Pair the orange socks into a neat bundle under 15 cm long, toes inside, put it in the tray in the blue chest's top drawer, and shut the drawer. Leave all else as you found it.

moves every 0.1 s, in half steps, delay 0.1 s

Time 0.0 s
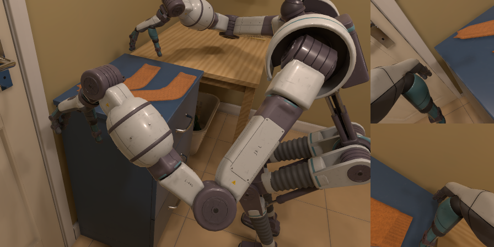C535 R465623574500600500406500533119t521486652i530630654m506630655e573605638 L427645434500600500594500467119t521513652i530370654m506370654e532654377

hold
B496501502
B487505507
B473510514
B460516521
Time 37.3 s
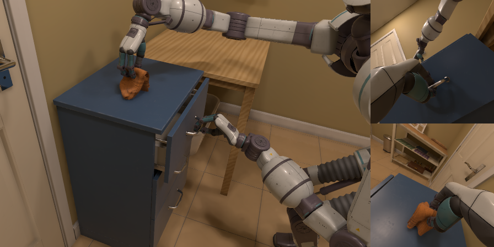C535 R464612496500600500453500412012t521539653i531571654m505572655e567584576 L537674491418547532544588483000t522446651i529432654m505438654e652687371

R580448474t504529490m501490495e529484538 L617498460e581474438
R595462469e535490543 L617498460e579470438
R601474467m500490496e535496541 L619498461e575466437
R595478469e533496537 L619498461e569462437
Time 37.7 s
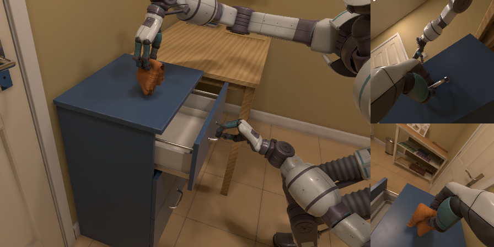C535 R481604491499600501453500412012t520539653i529571654m506572654e574581584 L559674484418547532544588483000t522446651i529432654m505438654e667681359

R578484474e526496526 L617498462e563458436
R558490480 L611498466e556458442
R531494490 L594498471e546464451
L574498477e535472464
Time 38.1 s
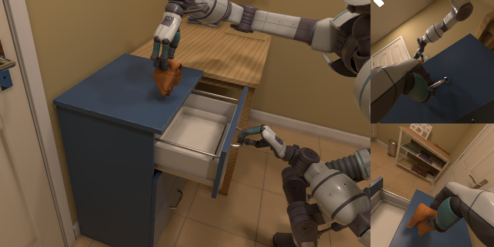C535 R494601487499600501453500412012t520539653i529571654m505572654e578581588 L579674477418547532543588483000t521446651i529432654m505438654e678674347

R500500500 L543498487e520482479
L520498495e509492493
Le504498500
hold
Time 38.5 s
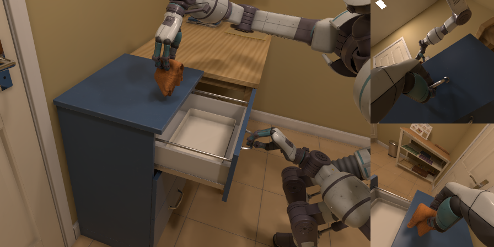C535 R494601487500600500453500411012t520539653i529571654m505572654e578581588 L584674475418547532543588483000t521446651i529432654m505439654e680671345

hold
hold
hold
hold
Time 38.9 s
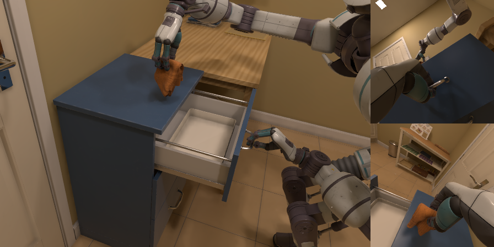C535 R494601487500600500453500411012t520539653i529571654m505572654e578581588 L584674475418547532543588483000t521446651i529432654m505439654e680671345

R533510510500498500500
R565520523500494500500
R592530535500490500500i500482493
R600532535500490500500e574516558 Lt504478490i500519492m501507497
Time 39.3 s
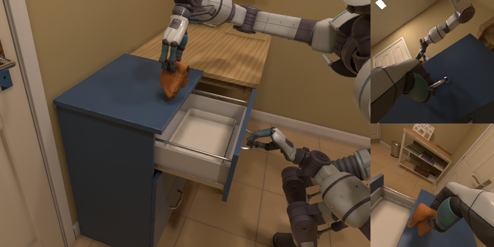C535 R501604490500600500456500410012t520539653i529571654m505572654e582582592 L584674475418547532543588483000t521446651i529432654m505439654e680671345

R602534535500490498500e580514558
R602534535500490498500e580510554
R602538535498488498500e586514552
R600546535500488498500e587512548
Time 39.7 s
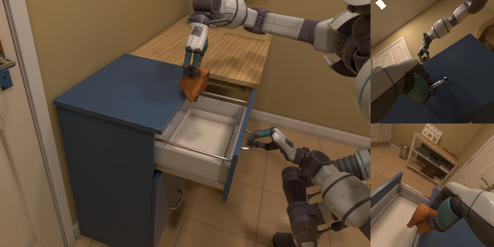C535 R524612498499600500463500407012t521539653i529571654m505572654e601586606 L584674475418547532543588483000t521446651i528432654m506439654e680671345

R588562530502490498500e577514538
R573580523504492496500e564518529
R549596514506494494500m501490496
R528604506508498495500
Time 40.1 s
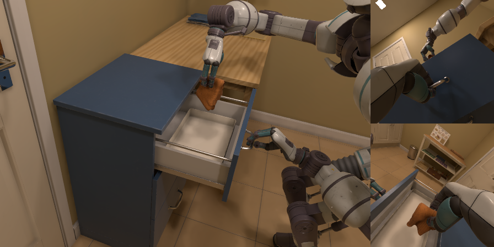C535 R539627503500600502468502405012t521539653i529571654m505571654e615590612 L584674475418547532543588483000t521446651i528432654m506439654e680672345

R512610499510500495500
R502612496510500497500e495536490
R500612496510500497500e491536487
R498608494510500497500e487536485
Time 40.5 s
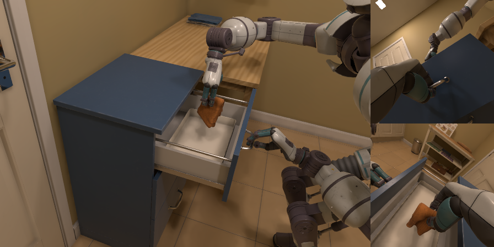C535 R540647503503600508469509405012t521539653i529570654m506571654e615595611 L584674475418547532543588483000t521446651i528432654m506439654e680671345

R497594484510500497500e474538478
R492574473512498497500e460534471
R489554457516498495500e439530459
R484540449520500495500t503530490m501490496e425524450
